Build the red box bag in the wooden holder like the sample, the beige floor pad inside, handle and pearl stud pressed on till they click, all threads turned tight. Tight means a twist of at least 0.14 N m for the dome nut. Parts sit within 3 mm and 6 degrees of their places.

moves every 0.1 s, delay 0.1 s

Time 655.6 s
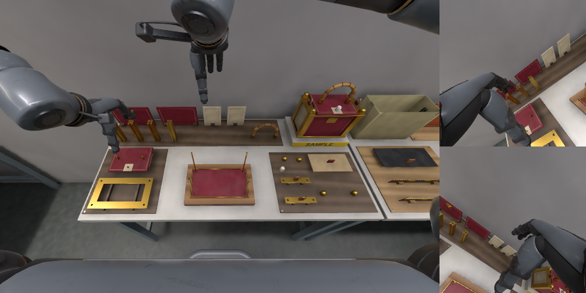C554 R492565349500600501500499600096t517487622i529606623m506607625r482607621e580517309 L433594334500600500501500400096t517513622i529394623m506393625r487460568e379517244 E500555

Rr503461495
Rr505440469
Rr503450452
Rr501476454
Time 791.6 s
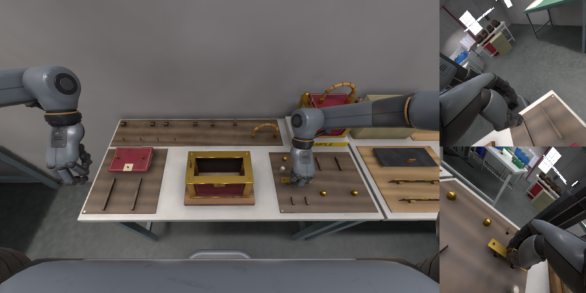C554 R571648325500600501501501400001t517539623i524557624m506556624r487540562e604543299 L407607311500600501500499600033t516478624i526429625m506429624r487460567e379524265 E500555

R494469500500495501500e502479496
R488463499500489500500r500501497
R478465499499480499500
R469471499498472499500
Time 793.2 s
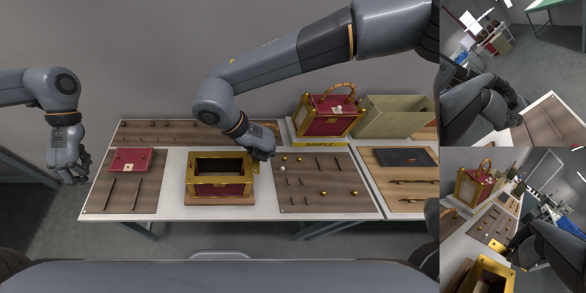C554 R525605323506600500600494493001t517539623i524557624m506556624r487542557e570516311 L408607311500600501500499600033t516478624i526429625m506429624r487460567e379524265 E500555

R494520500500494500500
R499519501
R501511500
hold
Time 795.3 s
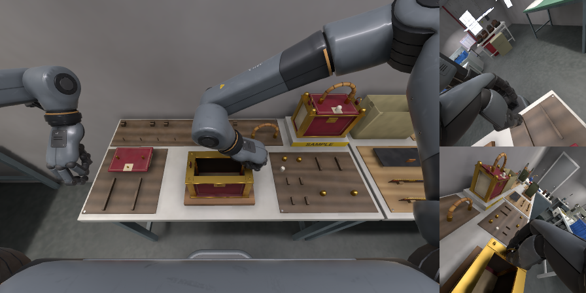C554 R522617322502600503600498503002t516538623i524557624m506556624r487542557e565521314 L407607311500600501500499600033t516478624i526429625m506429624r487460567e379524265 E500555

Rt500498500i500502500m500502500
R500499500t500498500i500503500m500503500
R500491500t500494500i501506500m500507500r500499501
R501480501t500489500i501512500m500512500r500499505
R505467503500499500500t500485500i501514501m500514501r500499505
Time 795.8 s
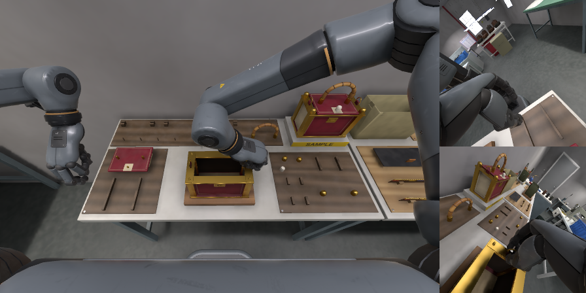C554 R522616322502600503600498503010t516535624i525561624m506561624r487542557e566520314 L407607311500600500500500600033t516478624i526429625m506429624r487460567e379524264 E500555

R512462507500496500500r500499506
R526476515500490500500i500504500r500499505
R540495524499484500500m500501500
R547508529499481500500r500500502
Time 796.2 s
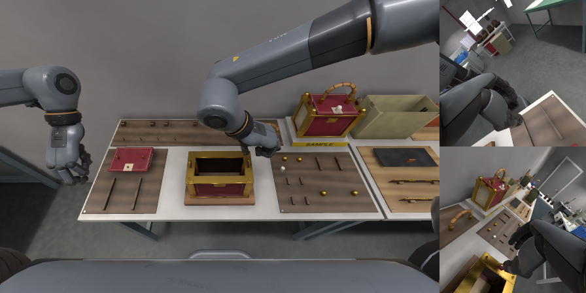C554 R528603326501600504599499510037t516521624i526574625m506574625r487540564e575512308 L408607311500600501500499600033t516478624i526429625m506429624r487460567e380524265 E500555

R548514529499480500500
R545521526500479500500
R540527524500478500500e527506485
R535535522500479500500
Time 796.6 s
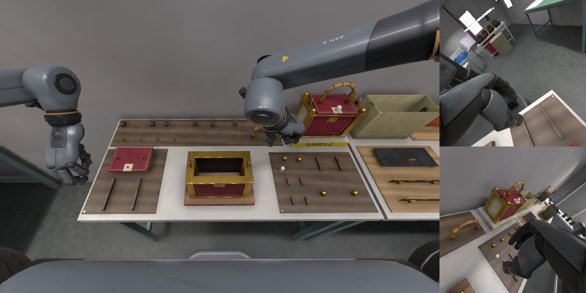C554 R547608338500600502592499539038t516520624i526574625m506574625r487540566e591512300 L407607311500600500500500600033t516478624i526429625m506429624r487460567e379524264 E500555

R530543519500479500500
R526548516500480500500
R522549514500481500500
R517547510500485500500
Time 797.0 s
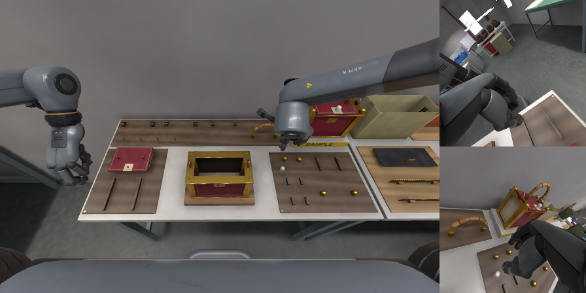C554 R561626346500600501576500565038t516520624i526574625m506574625r487540566e599519298 L407607311500600501500499600033t516478624i526429625m506429624r487460567e379524265 E500555

R511543506500489500500
R505535503
R502524502501498500500e492513510
R500512501
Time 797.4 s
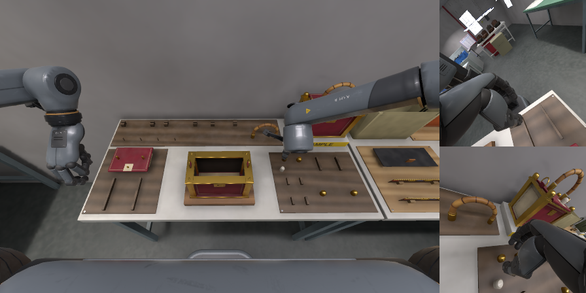C554 R566644350500600500564500577038t516520624i526574625m506574625r487540566e599528302 L407607311500600501500499600033t516478624i526429625m506429624r487460567e379524265 E500555

hold
hold
hold
R500507499t501503500i500497500m500497500
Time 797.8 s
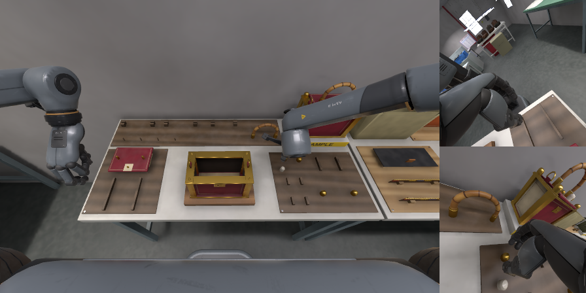C554 R566647350500600501564499577038t516520624i526574625m506574625r487540566e597529303 L407607311500600501500499600033t516478624i526429625m506429624r487460567e379524265 E500555

R500513499499500500500t501509500i499492500m500491500
R500515499t500512500i499488500m500488500
R500513499t500511500i499489500m500489500
R500508500t501510498i500495499m500495498r500500499
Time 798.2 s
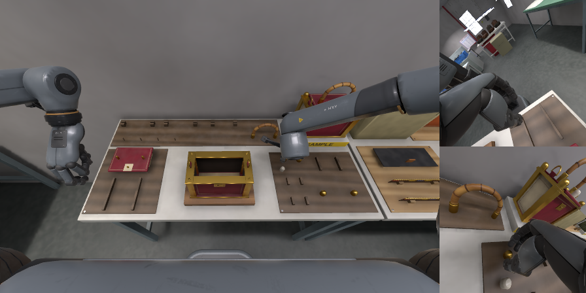C554 R566651349500600500564500577023t517527624i525566625m506566625r487540566e596532304 L407607311500600501500499600033t516478624i526429625m506429624r487460567e379524265 E500555

Rt503524491i499488496m500489495r500500497
Rt503525490i499487495m500489495
Rt502517494i499489497m500491497r500500497
Ri499489496r500500497
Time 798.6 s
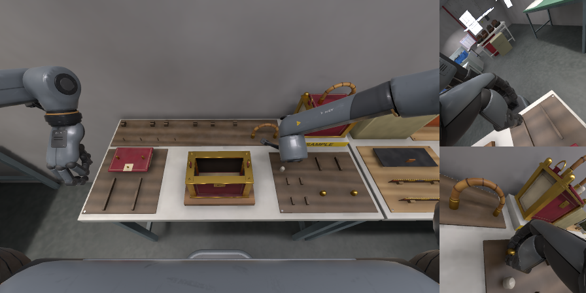C554 R566653350500600500564500577011t517535623i525562624m506561624r487540564e595534305 L407607311500600501500499600033t516478624i526429625m506429624r487460567e379524265 E500555

Rt501515495r500500497
Rt501514495i499490497m500493497r500500497
Rt501513495i499491497m500494497r500500497
R500498500t502513496i499492498
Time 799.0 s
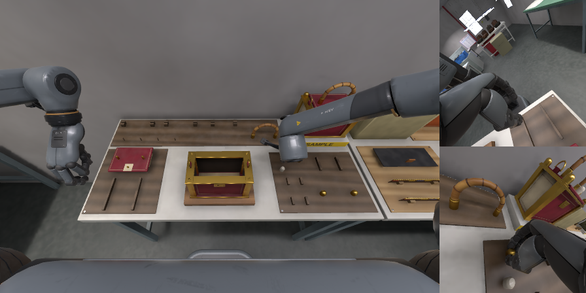C554 R566653350500600500564500577011t517534623i525562624m506560624r487540560e595534305 L407607311500600501500499600033t516478624i526429625m506429624r487460567e379524265 E500555

R500495500t502512496m500495498r500501498
R500487500t502513496
R499478499t501513496r500501499
R494467499500497500500
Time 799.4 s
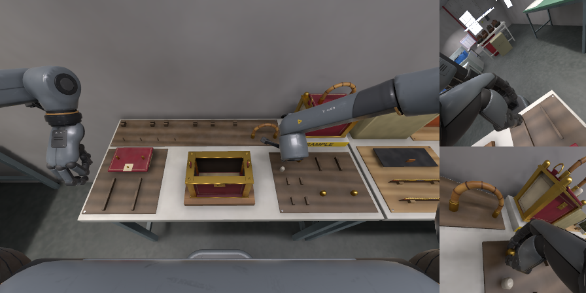C554 R566651349500600500564500577011t517533623i525562625m506560624r487541558e596532304 L407607311500600500500500600033t516478624i526429625m506429624r487460567e379524265 E500555

R486459497500493500500t501512496r500501499
R474458495500486500500
R464461493500480500500
R458465493500477500500t502515495i499491496m500494497r500501500e495476493
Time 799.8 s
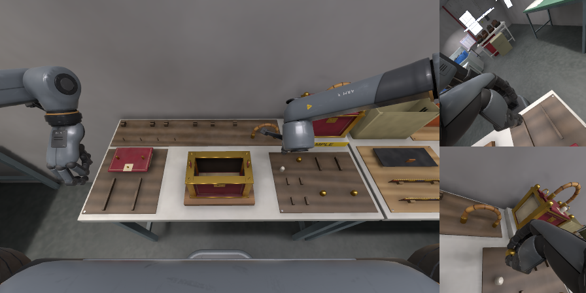C554 R560635348500600501555499584011t516533623i525562625m506560624r487542557e599522299 L407607311500600500500500600033t516478624i526429625m506429624r487460567e379524265 E500555

R455467493500477500500t502517494i499490496m500493497e493478495
R453471492500476500500t502515495i499491497m500494497e490481498
R451474491500476500500t502514496i499492498m500495498e487483501
R450478490500477500500t502516495i499491497m500494497e484486504
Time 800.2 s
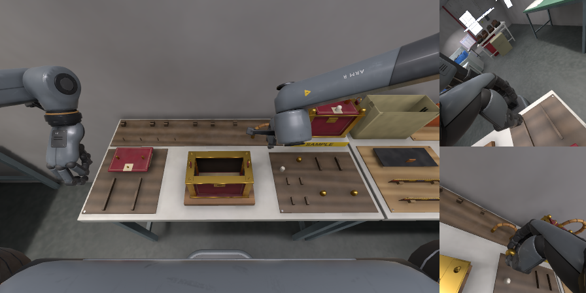C554 R541620345500600501523499597011t516533623i525561624m506560624r486543557e596512297 L407607311500600500500500600033t516478624i526429625m506429624r487460567e379524265 E500555

R448482491500477501500t502514495m500494498e481489506
R447485491499476501500t502514496i499491497
R447486490499477500500t502516495
R447486490500477500500t503518494i499490497m500493497
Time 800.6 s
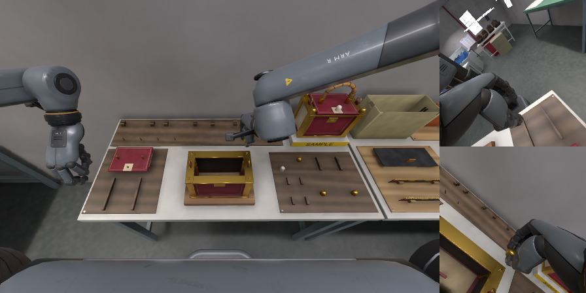C554 R519612340500600501487499599011t516533623i525561624m506560624r486543557e588507299 L407607311500600501500499600033t516478624i526429625m506429624r487460567e379524265 E500555

R446487490500477501500t502516495i499491497m500494497
R447487491500477501500i499490497e473494509
R449488491500478501500t503517494m500493497e472495508
R454492492500480501500
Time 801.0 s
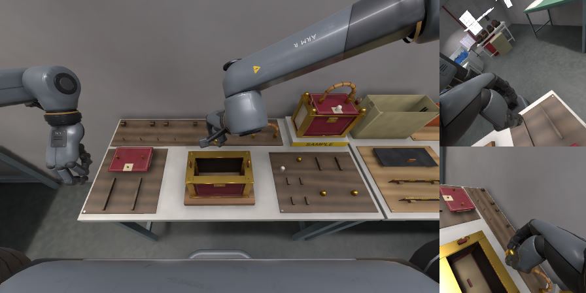C554 R496606336501600501454499589011t516534623i525562624m506560624r486543557e576504304 L407607311500600501500499600033t516478624i526429625m506429624r487460567e379524265 E500555

R462498493500483501500t503516494
R475508495500489501500m500494497
R486517497500494501500t502515495
R495521499t501512496i499491497m500495498
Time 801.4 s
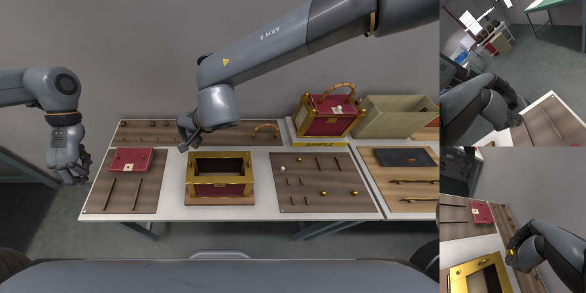C554 R479606333500600501434499575011t517534623i525562625m506560624r486543557e567506307 L408607311500600501500499600033t516478624i526429625m506429624r487460567e380524265 E500555

R499519500t501510497i499493497m500496498
R501511500500500500500
R501504500t502511497
R500500500t502513496i499492498
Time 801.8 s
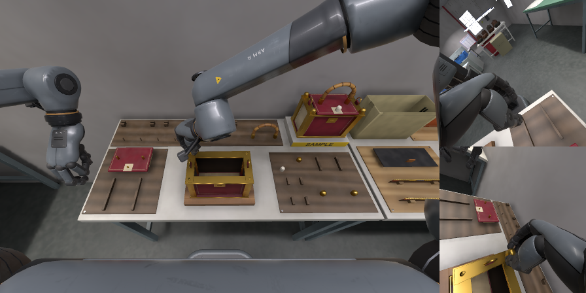C554 R478613332500600501432499574011t517533623i525561624m506560624r486543557e564510310 L407607311500600501500499600033t516478624i526429625m506429624r487460567e379524264 E500555

Rt502515495m500495498
Ri499491497
hold
R501501500
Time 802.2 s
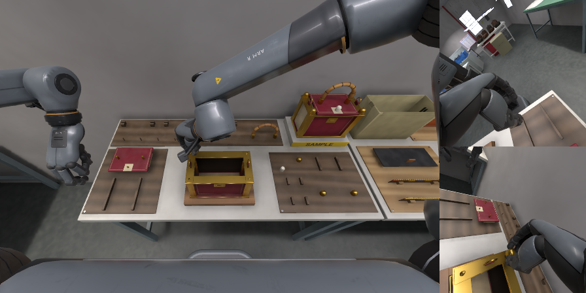C554 R478613333500600501432499574011t517533623i525561624m506560624r486543557e564511310 L407607311500600501500499600033t516478624i526429625m506429624r487460567e379524265 E500555

R501503500
R501505499
R500505500
R500505500
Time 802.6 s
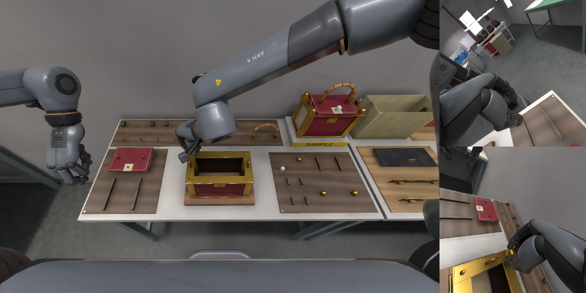C554 R478615333500600501432499574011t516533623i525561624m506560624r486543557e563511311 L407607311500600501500499600033t516478624i526429625m506429624r487460567e379524265 E500555

R500504500
R500504500
Rt502515495i499490497m500494498
R500501500500507501500t503519493i499489496m500493497
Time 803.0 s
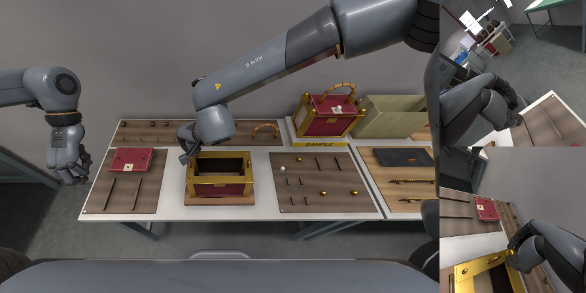C554 R478616333500600501433499574011t516534623i525561624m506560624r486543557e563512311 L407607311500600501500499600033t516478624i526429625m506429624r487460567e379524265 E500555

R500501500499520500500t503521492i499487496m500491497e490503502
R500501500499534500500t504522491i499487495m500491496
R499501500500546500500
R499501501501553499500t504521492
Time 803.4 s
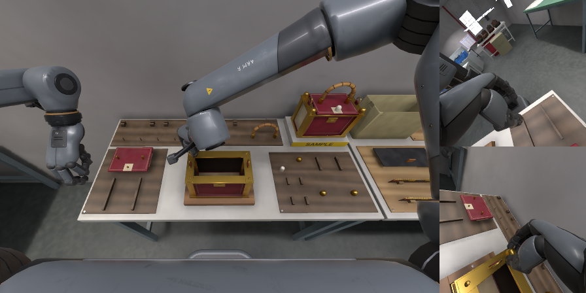C554 R478616333499600500455500589010t516534622i525561624m506560624r486543557e559514312 L407607311500600501500499600033t516478624i526429625m506429624r487460567e379524265 E500555

R500501501500556499500i499488496e457513503
R500501501500556500500t504520493m500492497
R500501501500555500500t503519493m500493497
R500501501500555499500i499489496
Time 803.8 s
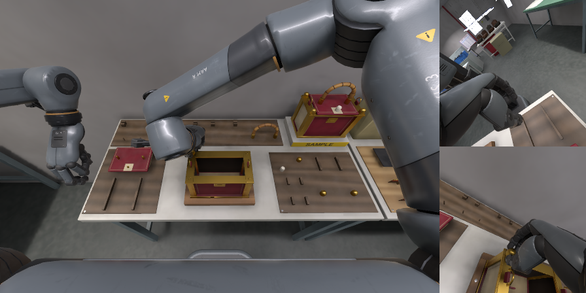C554 R478616333499600500533500594010t516534623i525561624m506559624r486543557e543519314 L408607311500600501500499600033t516478624i526429625m506429624r487460567e380524265 E500555

R500501501500555499500t503518494
R500501501500555500500t503517494m500494498
R501501501500555500500
R501501500500555500500i499490497
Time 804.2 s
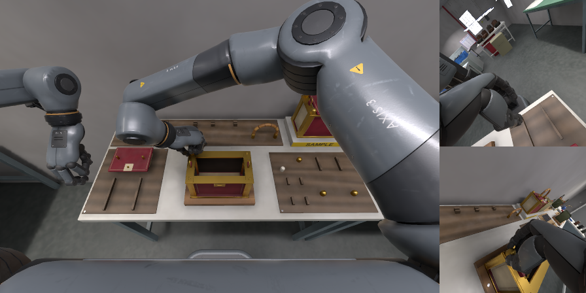C554 R477616333500600501591500541010t516534623i525561624m506559624r486543557e532530313 L408607311500600501500499600033t516478624i526429625m506429624r487460567e380524265 E500555

R501501500500555500500
R501501500500550500500
R501501500500541500500
R501501500500528500500
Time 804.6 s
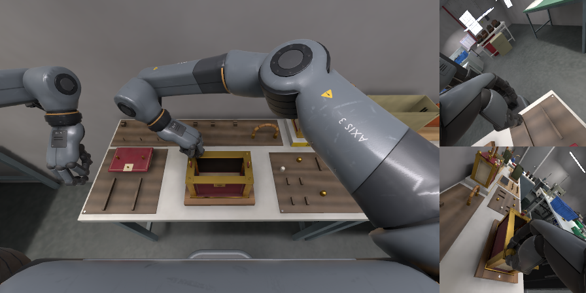C554 R478616333500600500593500464010t516534623i525561624m506559624r486543557e529542313 L408607311500600501500499600033t516478624i526429625m506429624r487460567e379524264 E500555

R501501500500513501500t503516495m500495498
hold
R501500499500500500500t503515495
Ri499491497
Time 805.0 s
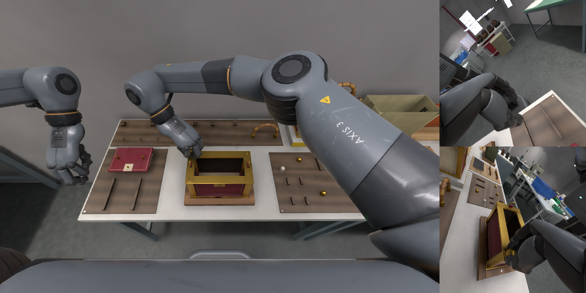C554 R478616333500600501581501442010t516533623i525561624m506559624r486543557e530545314 L407607311500600501500499600033t516478624i526429625m506429624r487460567e379524265 E500555

R500501500
hold
Rt503510497i499493498m500498499
Rt502505499i500497499m500499500
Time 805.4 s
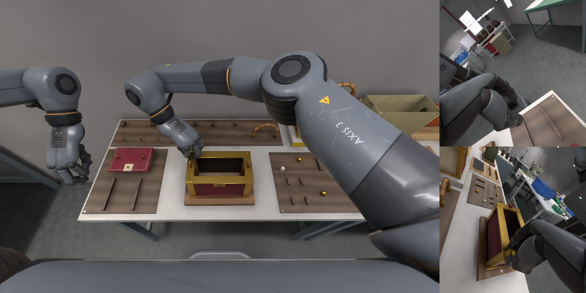C554 R477616333500600500581500442010t516533623i525561624m506559624r486543557e530545314 L407607311500600501500499600033t516478624i526429625m506429624r487460567e379524265 E500555

R500501500500499500500t500501500i500499500m500499500
Rt500499500i500501500m500501500
R501501500500500500500t500499500i500501500m500502500
Rt500498500i500502500m500503500
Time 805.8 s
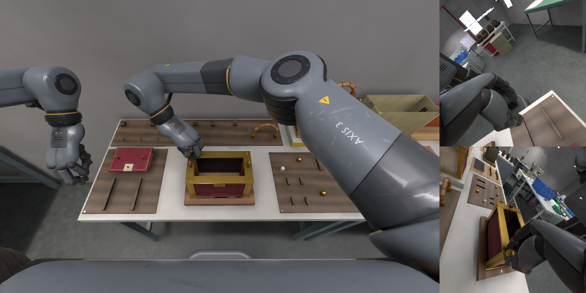C554 R477617333500600500582500443013t516532623i525562625m506560624r486543557e530545314 L407607311500600501500499600033t516478624i526429625m506429624r487460567e379524265 E500555

R500500500t500498500i500503500m500503500
R500494500t500491500i501508500m500511500r500498504
R500484500t500490500i501510500m500511500r500498506
R505474501500499500500r500498507e506475501
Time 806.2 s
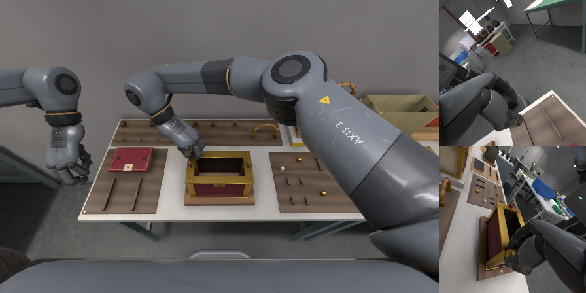C554 R478616333500600500582500442022t516528623i525566625m506565624r486543558e530545314 L408607311500600500500500600033t516478624i526429625m506429624r487460567e379524265 E500555

R512466502500495500500r500499505e511463501
R526474503500489500500r500499504e522462502
R542495505500483500500e534472504
R553511508500480500500
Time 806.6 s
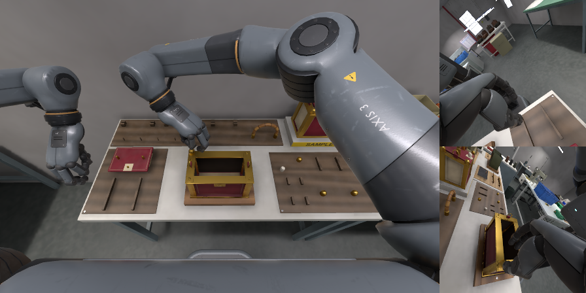C554 R483604334500600501586500449037t516520623i526574625m506574624r487540565e536532315 L408607311500600501500499600033t516478624i526429625m506429624r487460567e380524265 E500555

R556515509499478500500
R555515508499478499500
R555514508500478499500
R555514507500478500500
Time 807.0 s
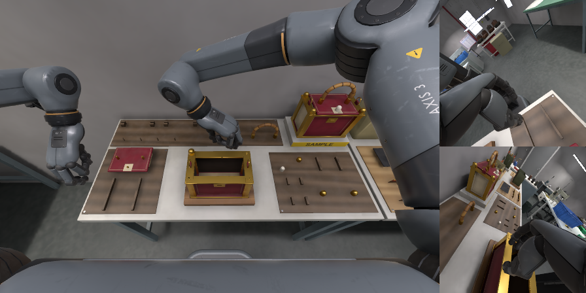C554 R506610337500600500598500479037t516520623i526574625m506574624r487540566e553525316 L407607311500600500500500600033t516478624i526429625m506429624r487460567e379524264 E500555

R555515507500478500500
R554517507500478499500
R554519508500478499500
R553520508500478500500
